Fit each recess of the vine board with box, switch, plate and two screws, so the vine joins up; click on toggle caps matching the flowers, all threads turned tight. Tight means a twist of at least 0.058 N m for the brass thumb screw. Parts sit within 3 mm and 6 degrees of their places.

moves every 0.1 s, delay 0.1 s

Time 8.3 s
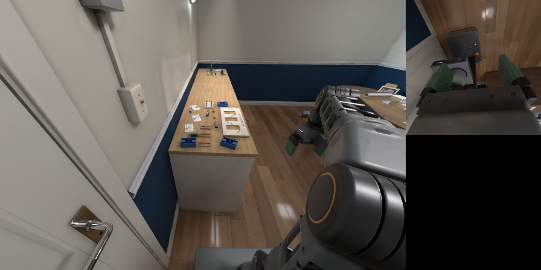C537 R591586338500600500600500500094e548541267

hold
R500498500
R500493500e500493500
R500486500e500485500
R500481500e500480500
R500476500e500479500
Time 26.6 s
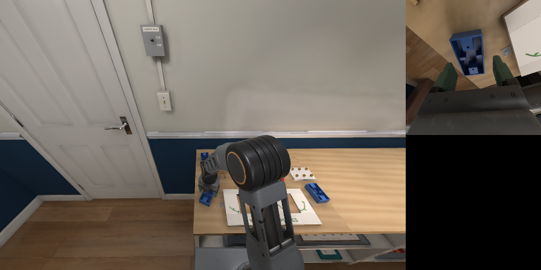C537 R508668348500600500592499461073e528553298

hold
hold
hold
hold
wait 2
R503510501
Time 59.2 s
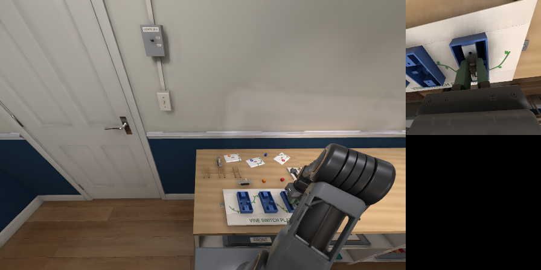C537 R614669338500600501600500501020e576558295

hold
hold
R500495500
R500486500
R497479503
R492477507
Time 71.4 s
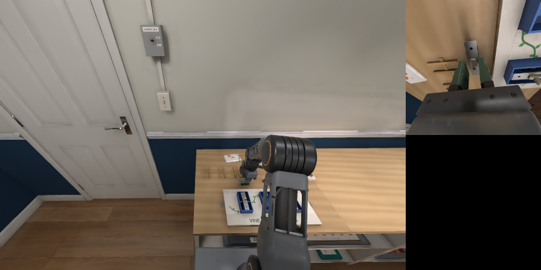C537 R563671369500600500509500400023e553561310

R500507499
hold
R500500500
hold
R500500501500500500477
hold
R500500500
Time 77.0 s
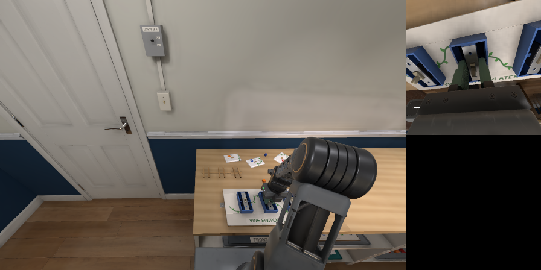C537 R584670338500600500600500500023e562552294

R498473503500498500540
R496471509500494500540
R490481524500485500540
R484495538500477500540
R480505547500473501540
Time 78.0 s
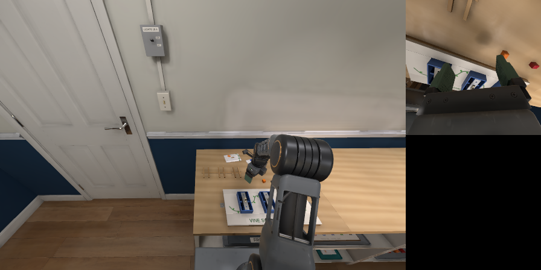C537 R570661370500600500577500563089e555558307

R479513550501470500500
R478512551501469500500
R478512551501469500500
R479512550501470500500
R480512548501472500500
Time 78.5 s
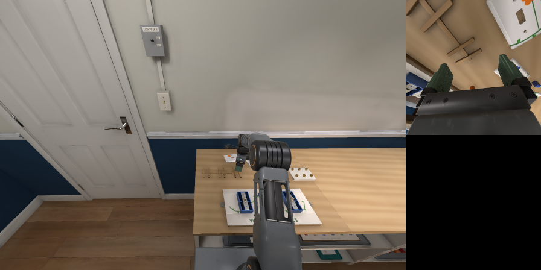C537 R558668398500600500530500596094e550577324

R482511544501474500500
R486509534501479501500
R490507524501485501500
R495503513501492500500
hold
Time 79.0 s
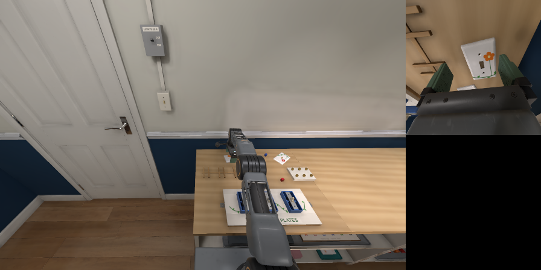C537 R548672418499600500486500599094e546606336

hold
R501500500
hold
hold
hold
R501510501500499500500
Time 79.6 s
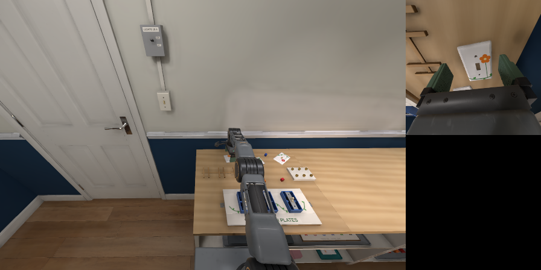C537 R548673420499600501484499599094e546608336

R501520501
R501521501499499500500
R500515500
R500508500
R500502500
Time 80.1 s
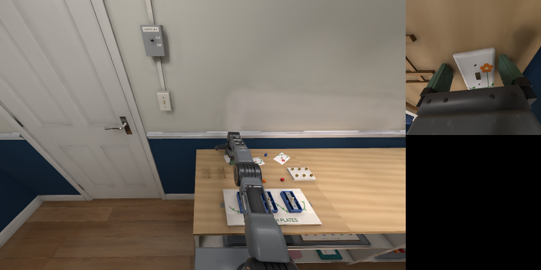C537 R548681420499600500482500598094e546616337

hold
hold
R500501500500500500460
R500501500500500500460
R500501500500500500460
R500501500500500500460
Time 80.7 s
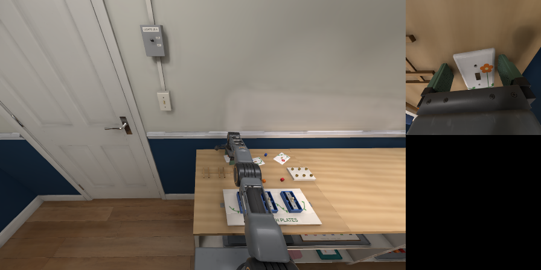C537 R548681420500600500483500598087e546617337

R500501500500500500460
R500501500500500500460
R500501500500500500490
R500501500500500500490
R500501500500500500490
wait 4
R502491498500502500500
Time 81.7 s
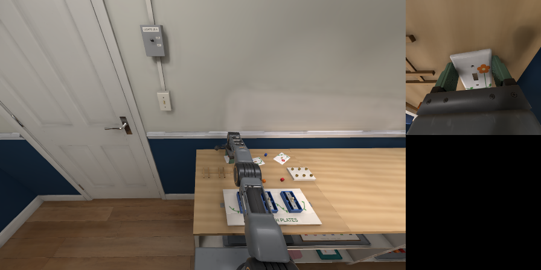C537 R548681420500600500483500598069e546617337

R505482494500504500500
R514478485500510500500
R522481475500517500500
R528483468500521500500
R532485462499524500500
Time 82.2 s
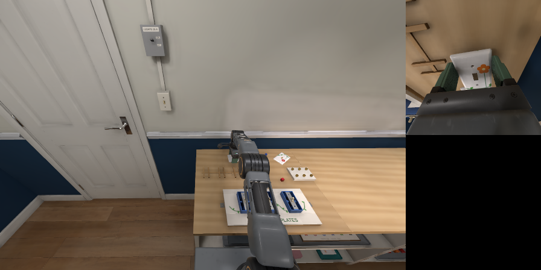C537 R554673414500600500498500600069e549597333

R534487459499526500500
R535488458499527500500
R535488459499527500500
R535488459499527500500
R535487459499526500500
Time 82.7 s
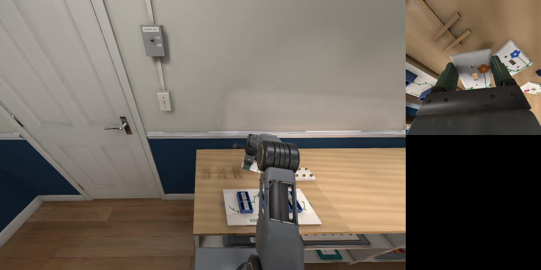C537 R573666392500600501546500589069e557574321

R535487460499526500500
R535488460499526500500
R535488460499526500500
R535488460499527500500
R535488459499527500500
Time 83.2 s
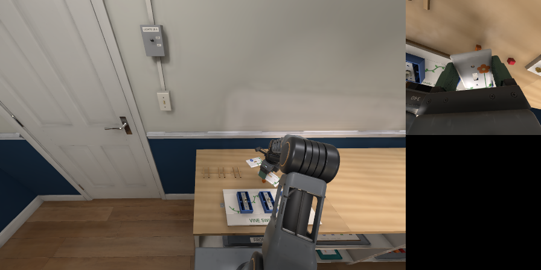C537 R592659369499600501583500556069e565561306

R534488460499526500500
R534488461499525499500
R529495467499522499500
R522507475500516500500
R513517486500510500500
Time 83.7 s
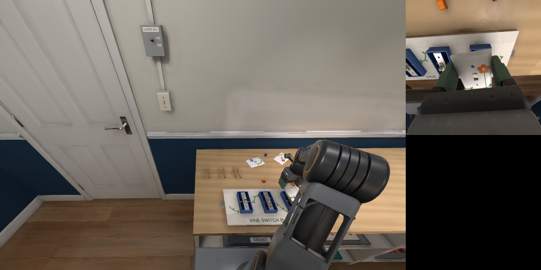C537 R610653348500600500599500510069e570554294

R505522495
R501517499
hold
hold
hold
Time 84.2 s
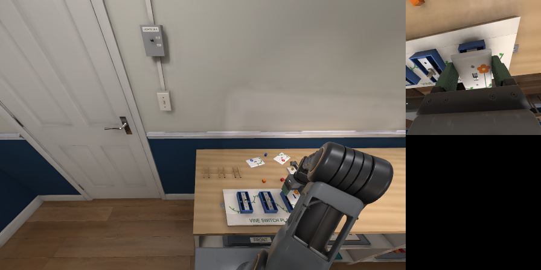C537 R614661344500600500600500501069e573557295

hold
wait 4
R500505500
R500509500
R500510500
R500509500
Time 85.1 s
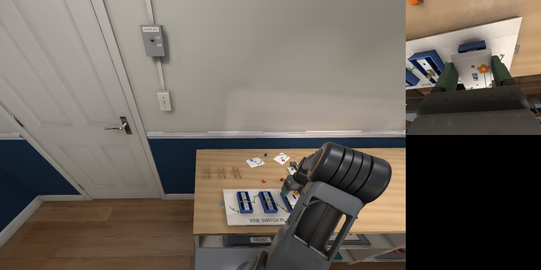C537 R614663344500600500600500501069e574558296

R500510500
R500511500
R500510500
R500507500
R500504500
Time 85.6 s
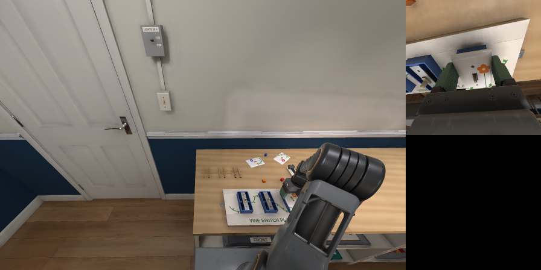C537 R614669344500600500600500501069e576560298

hold
hold
R500502500500500501515
hold
hold
hold
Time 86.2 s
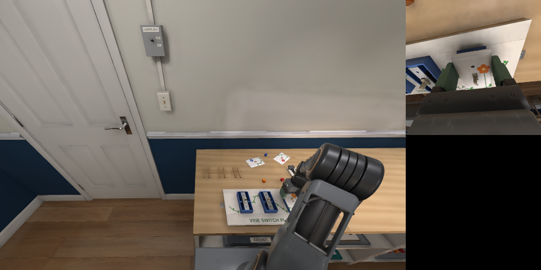C537 R614669345500600500600500501069e577560298

hold
R500499500
R500495500
R499487500
R493480501
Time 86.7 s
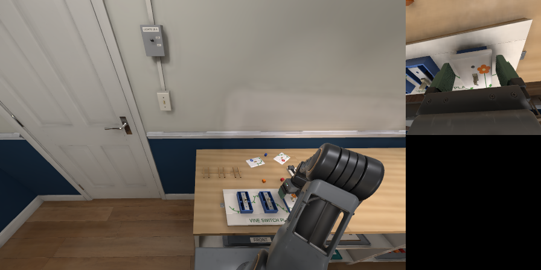C537 R614669344499600500600501501084e576560298

R483476502
R471480503
R460487505
R455493506
R453495506
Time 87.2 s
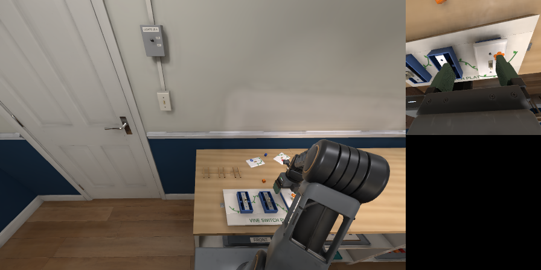C537 R602659346499600500600501501084e567553294

R454495505500500500500
R455495505
R462496504
R473497503
R484499502
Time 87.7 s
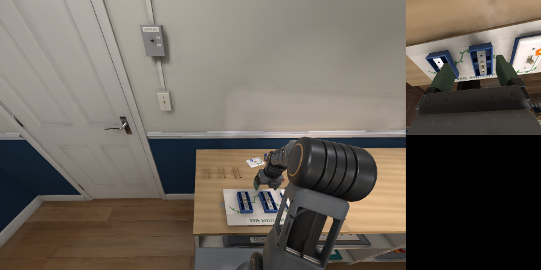C537 R578656348500600500600500501084e556549291

hold
hold
hold
R500500500
hold
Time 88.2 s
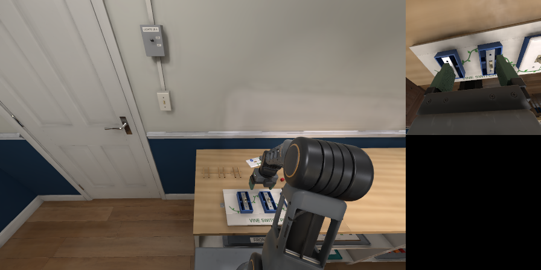C537 R573656349500600500600500501084e554549291

B499500504
B497500511
B495500519
B493500527
B491500534
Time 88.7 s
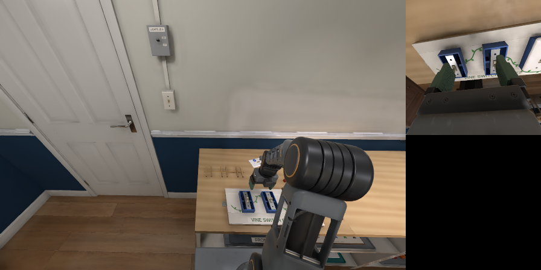C537 R573656349500600500600500501084e555549291

R499500500 B488500541
B486499547
B485499553
B484499558
B483499563
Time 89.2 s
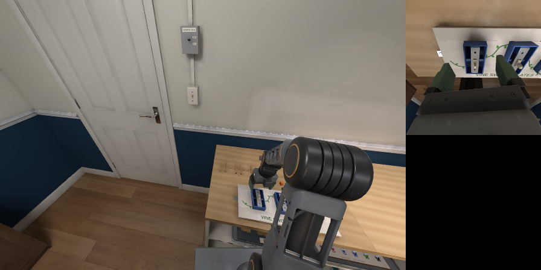C537 R573656349500600500600500501084e555549291

B481499568
B479499572
B478498576
B478498579
R499500500 B478498579
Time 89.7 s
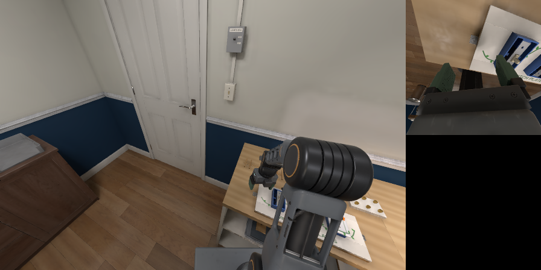C537 R573656349500600500600500501084e556548292

B477498580
R500499500 B477498581
B477498581
B478498580
B478498579
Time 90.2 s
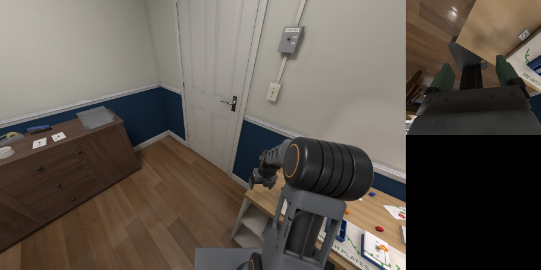C537 R573656349500600500600500501084e556548292

B478498576
B479498572
B480498570
B481498566
B483498561
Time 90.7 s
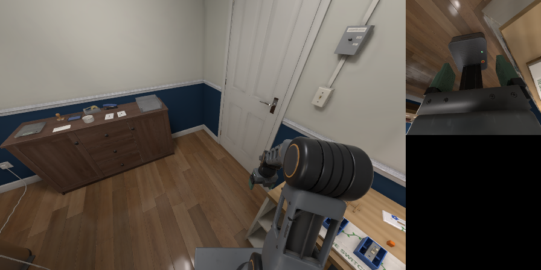C537 R573656349500600500600500501084e555548292

B485498555
B486499550
B487499544
R501500500 B489499537
B492499531
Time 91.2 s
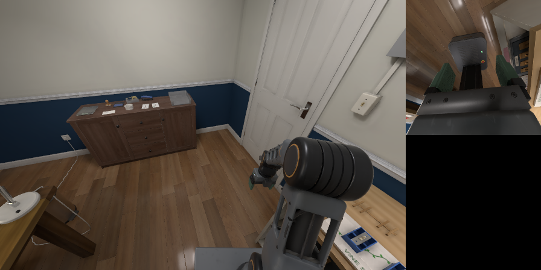C537 R573656349500600500600500501084e555548292

B494499524
B495499518
R501500499 B497499510
hold
hold
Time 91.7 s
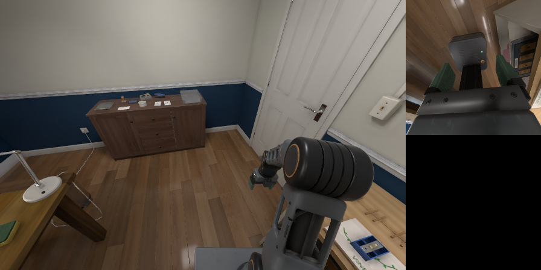C537 R573656349500600501600500501084e554548291

hold
hold
B498500498
B491500492
B481500482
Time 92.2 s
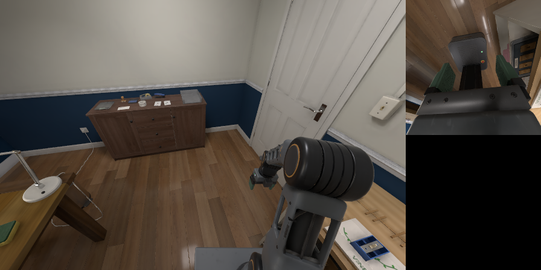C537 R573656348500600500600500501084e554548291

B470501470
R501499499 B461502458
B453503451
B446503446
R500500499 B440504443
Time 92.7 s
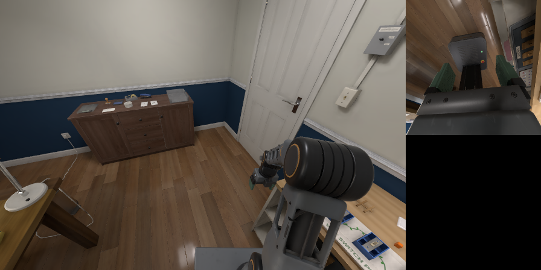C537 R574656349500600500600500501084e553548294

B436505440
B434505439
R500500500 B433505441
B435505444
B439505448
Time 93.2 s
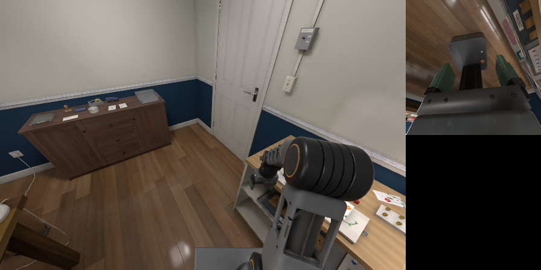C537 R574656349500600500600500501084e553549295

B444504454
B451503461
B459503468
B467502474
B477502483
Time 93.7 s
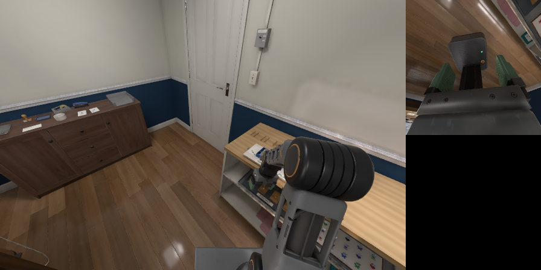C537 R574656349500600501600500501084e554549293

R499500501 B488502493
hold
hold
hold
hold
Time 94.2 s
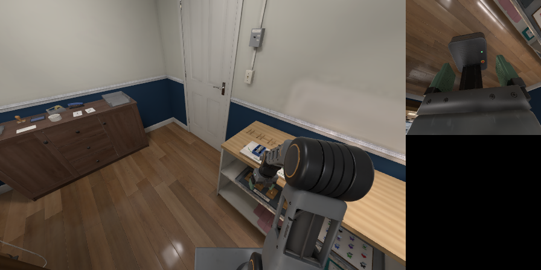C537 R573656349500600500600500501084e554548291

B500500500
B505500495
B513500485
B521499469
B530498454
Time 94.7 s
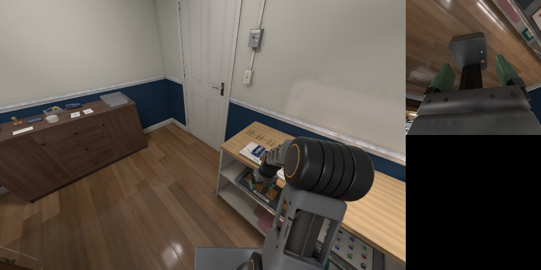C537 R574656349500600501600500501084e554548290

R501500500 B538498444
B545497437
R501500500 B550496429
B555495423
R501501501 B558494422
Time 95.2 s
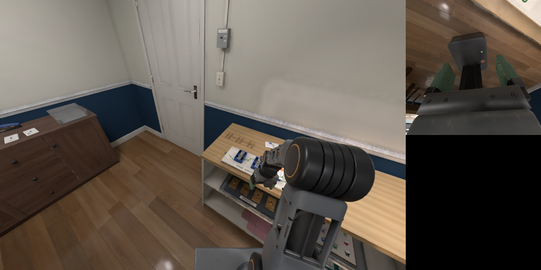C537 R574656348500600501600500501084e553548288

B561494420
B561494422
B560494425
B559494427
B556495432
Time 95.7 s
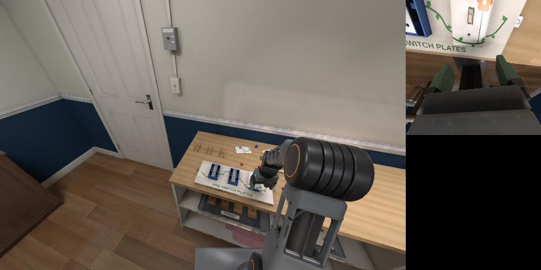C537 R574656349500600500600500501084e553548288

B550495440
B545496447
B538497456
B530497467
R499499499 B522498475
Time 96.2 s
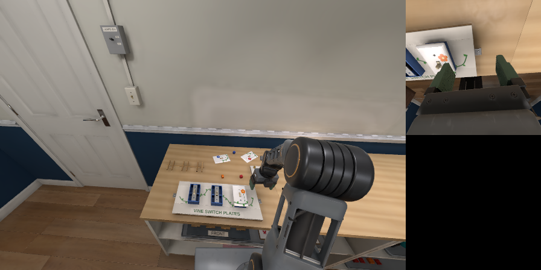C537 R574656348500600500600500501084e554548289

B513498487
hold
hold
hold
hold
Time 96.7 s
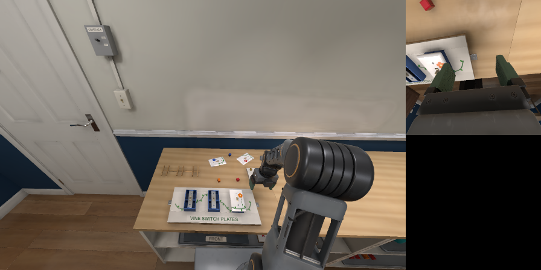C537 R574656349500600500600500501084e554548291

hold
hold
R499500500
hold
R500500500
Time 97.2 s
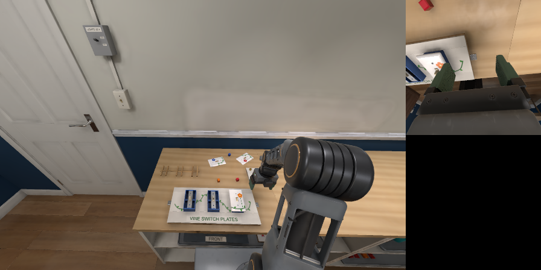C537 R573656349500600500600500501084e554548291

hold
R500500502500499500500 B500500500
R499502507500493500500
R499504516500486500500
R499507528501476499500
R499509537501466498500
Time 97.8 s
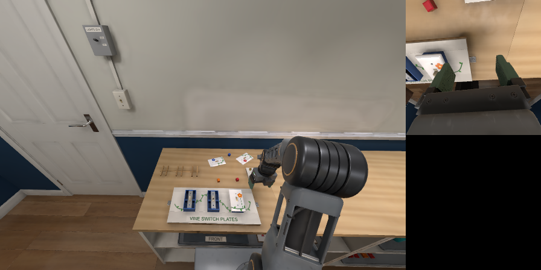C537 R573657352500600500599500512084e555550294

R499511544500459498500
R499512548500457499500
R499513549501455498500
R498513550501454498500
R498513550500455498500
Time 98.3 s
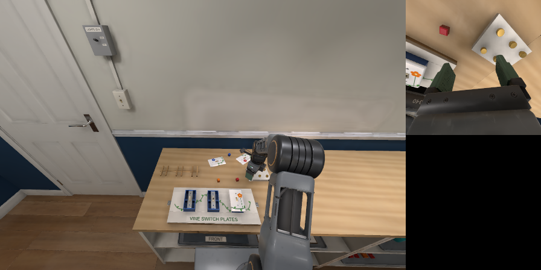C537 R572663376502600502563497578084e556562311

R499513550500455498500
R498513550500455497500
R498512549500455497500
R499511545500459498500
R500509538500465498500
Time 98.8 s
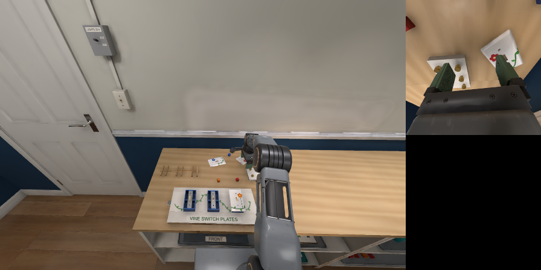C537 R571670404505600503481498598084e556584328

R500507528500475498500
R499505517500485499500
R500502508500493500500
hold
hold
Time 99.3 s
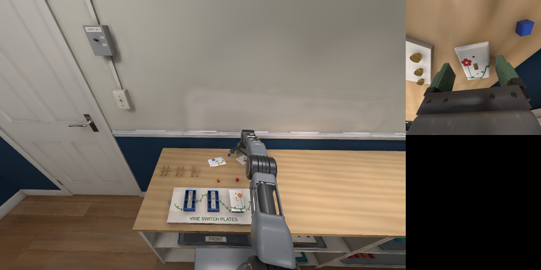C537 R571673417505600504443500582084e556604334

hold
hold
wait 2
R499509501500499499500
R499517502
R499519501
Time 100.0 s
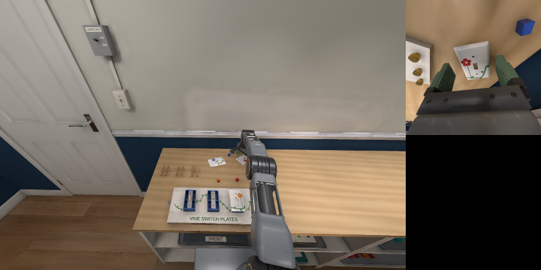C537 R571674418506600504443500582084e556605335

R500514500
R500508500
hold
hold
R500500500501501500460
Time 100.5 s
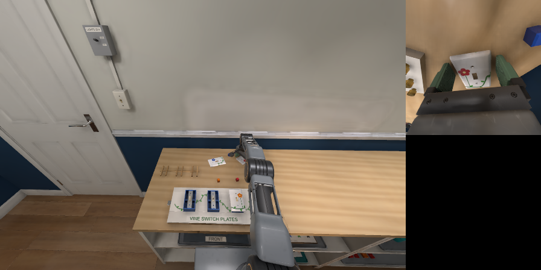C537 R571681418506600504443500582084e556609335

R500500500501501500460
R500500499500500500460
hold
R500500500500500500460
R500500501500500500460
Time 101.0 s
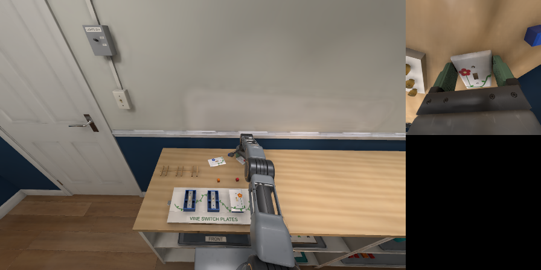C537 R571681418506600505443500582070e556608335

R500500501500500500490
R500500500500500500490
R500500500500500500490
hold
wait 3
R500489499
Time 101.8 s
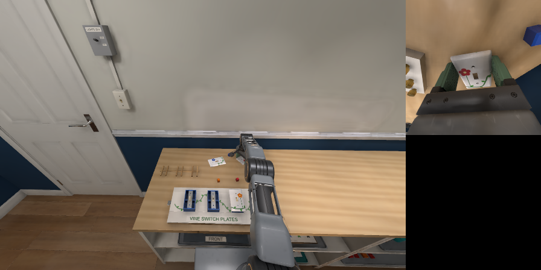C537 R571681418506600505443500582069e556609335

R498478498500501500500
R489472491500508501500
R478473483500516501500
R468478474500523501500
R461487468499528502500
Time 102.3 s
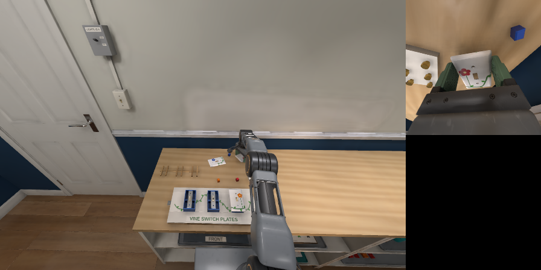C537 R566670414506600504454499589069e553594332

R458491465499530502500
R458492465499530501500
R458493465499531501500
R458493466499530502500
R457493465499531501500
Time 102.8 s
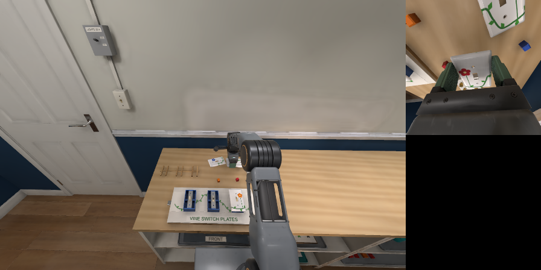C537 R544664395505600501508499600069e543573322

R458493465499531501500
R458493466499530501500
R458493466499530501500
R458493466499530500500
R457493466498531500500
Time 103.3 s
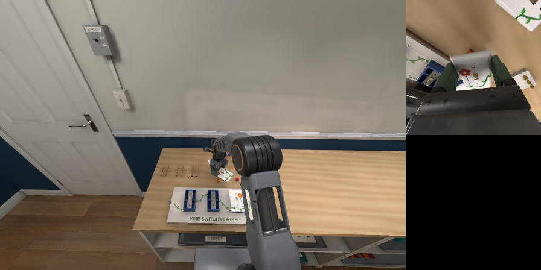C537 R520660375503600498562499579069e533561310

R457493466498531500500
R457493466498530500500
R457492465498531500500
R458493466498530500500
R464498471498526499500
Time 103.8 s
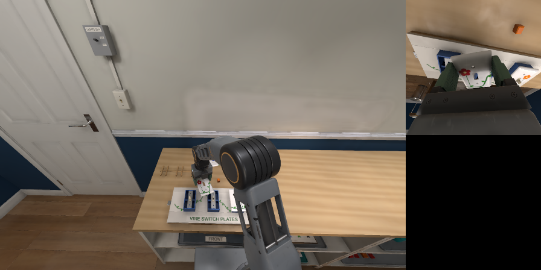C537 R497656356501600495595500531069e524554299

R471505477499521499500
R482513486499513500500
R492517494499506501500
R498512499
R499504500500500500500
